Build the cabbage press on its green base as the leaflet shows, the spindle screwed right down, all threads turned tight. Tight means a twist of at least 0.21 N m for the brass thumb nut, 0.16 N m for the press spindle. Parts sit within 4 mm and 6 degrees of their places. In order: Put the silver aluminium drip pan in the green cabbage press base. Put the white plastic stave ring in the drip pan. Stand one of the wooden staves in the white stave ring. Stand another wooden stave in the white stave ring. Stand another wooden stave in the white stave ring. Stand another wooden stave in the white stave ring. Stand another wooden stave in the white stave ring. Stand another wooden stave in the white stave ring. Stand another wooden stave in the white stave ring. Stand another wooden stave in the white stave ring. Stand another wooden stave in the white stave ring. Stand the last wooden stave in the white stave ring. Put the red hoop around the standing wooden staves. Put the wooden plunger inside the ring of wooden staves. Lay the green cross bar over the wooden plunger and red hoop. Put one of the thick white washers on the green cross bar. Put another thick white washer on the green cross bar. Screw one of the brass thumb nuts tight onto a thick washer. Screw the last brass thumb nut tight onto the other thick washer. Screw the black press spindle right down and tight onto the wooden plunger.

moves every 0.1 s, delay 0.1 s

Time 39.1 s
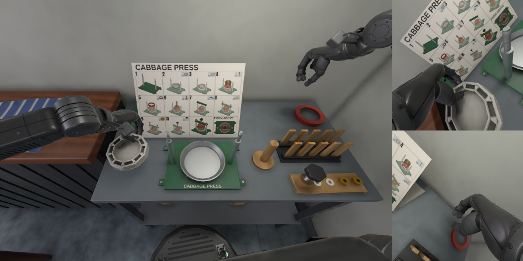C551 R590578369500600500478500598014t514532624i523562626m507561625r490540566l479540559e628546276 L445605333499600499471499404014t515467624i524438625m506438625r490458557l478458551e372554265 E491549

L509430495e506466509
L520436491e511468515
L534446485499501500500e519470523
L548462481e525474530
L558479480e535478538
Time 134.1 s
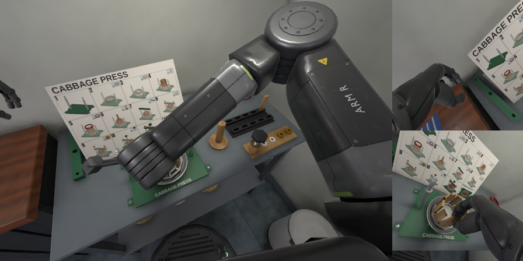C551 R472605306500600500484500599004t515537624i524556625m507556625r490543556l478542551e539529320 L369578330500600500524500403029t515475624i523431625m506431625r490460566l479461560e362544230 E491549

R501499500
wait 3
R502506500502501501500
R502514500504502501500t502514495i499493498m499492497
R501518499503502500500t501505499i500498499m499497499
R500516499t500499500i500501500m500501500
R501511499t500499500
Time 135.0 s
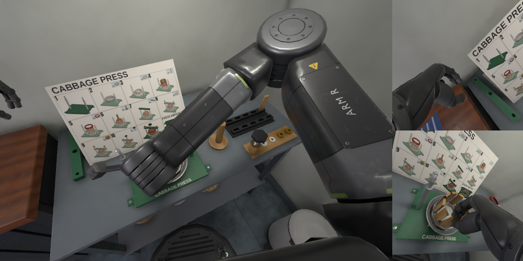C551 R472610306500600503486497599005t515536624i525556626m507556626r490543556l478542551e536533321 L369578330500600500524500403029t515475624i523431625m506431625r490460566l479461560e362544230 E491549

Rt500499500i499502500m500502500
Rt500498500i500502500m500502500
Rt500495500i500506500m500506500r500499501l500499501
Rr500500503l501497503
Rt500497500r500499504l500499504
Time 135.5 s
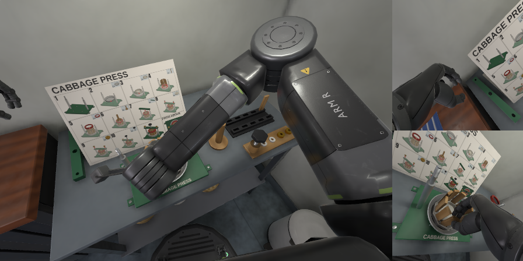C551 R472612306500600503486497599014t515532624i524561626m507561626r490542557l478541551e536534321 L369578330500600500524500403029t515475624i523431625m506431625r490460566l479461560e362545230 E491549

Rm499501500r500497504l500499503
R501495500r500498506l501499505
R501487500l501499504
R501475500l501500504e504484497
R501464499500499500500r500500502l500500502e508477496
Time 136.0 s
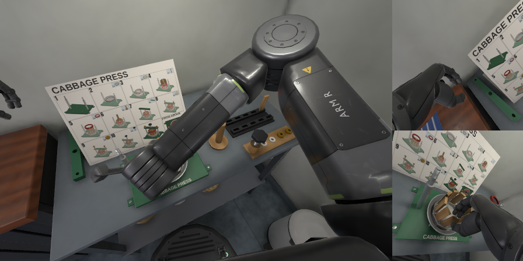C551 R472609306500600503486497599018t515530624i524563626m506564626r490540564l479539558e537531320 L369578330500600500524500403029t515475624i523431625m506431625r490460566l479461560e362544230 E491549

R506455502500498500500e518470495
R514450506500496500500e532469495
R529453514499496500500
R545466523499496500500
R557480530499496500500
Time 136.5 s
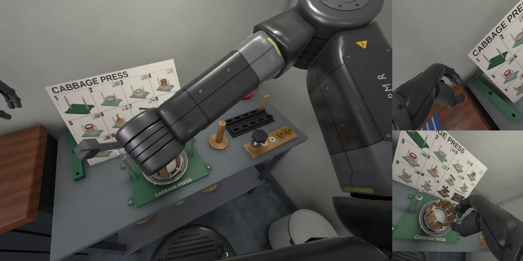C551 R480588310500600503482497598018t515530624i524563626m506564626r490540566l479539559e557519319 L369578330500600500524500403029t515475624i523431625m506431625r490460566l479461560e363544230 E491549

R562490532500496500500e584504486
R562495532500497500500
R561498532500497500500
R561499534500497500500
R561499536500497500500e567523461
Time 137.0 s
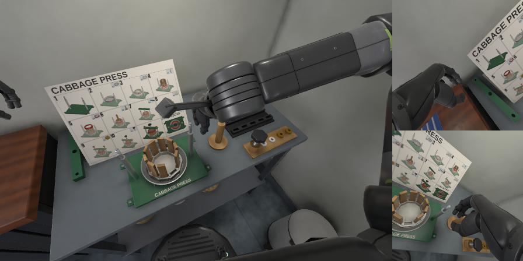C551 R508584326500600502476498597018t515530624i524563626m506564626r490540566l479539559e597526308 L368578330500600500524500403029t515475624i523431625m506431625r490460566l479461560e362545230 E491549

R560499539500497500500e556520459
R558499541500497500500
R555499543500497500500
R553500545500497500500
R551500547500496499500
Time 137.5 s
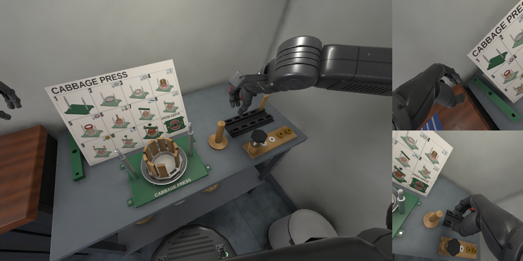C551 R536584346499600501471499596018t515530624i524563626m506564626r490540566l479539559e618536291 L368578330500600500524500403029t515475624i523431625m506431625r490460566l479461560e362545230 E491549

R549500550500496499500
R547500551500497500500e503502496
R546500553500497500500
R545504553501497500500
R543510552501496500500
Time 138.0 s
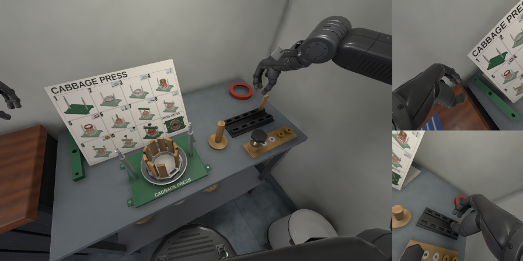C551 R559584372499600500465500594018t515530624i524563626m506564626r490540566l479539559e619538290 L368578330500600500524500403029t515475624i523431625m506431625r490460566l479461560e362545230 E491549

R540522548501496500500
R534533541500496499500
R526541531500496499500
R516543520500496499500
R508539510501497500500e493514509
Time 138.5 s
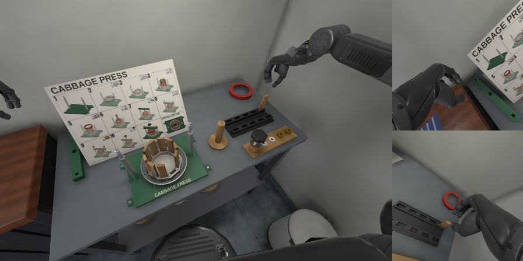C551 R576599392500600499459500591018t515530624i524563626m506564626r490540566l479539559e613545298 L368578330500600500524500403029t515475624i523431625m506431625r490460566l479461560e362545230 E491549

R503530503501498500500
R501519500
hold
hold
R500499499
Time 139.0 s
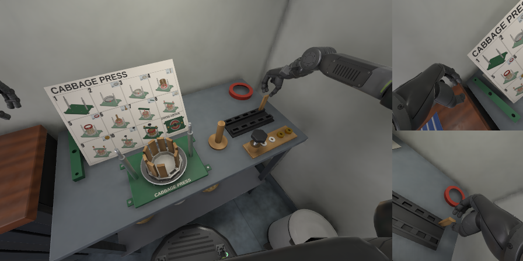C551 R578610394500600500457500590018t515530624i524563626m506564626r490540566l479539559e612548300 L368578330500600500524500403029t515475624i523431625m506431625r490460566l479461560e362545230 E491549

hold
hold
hold
R500499498
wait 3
R500504499
R500510499500499500500
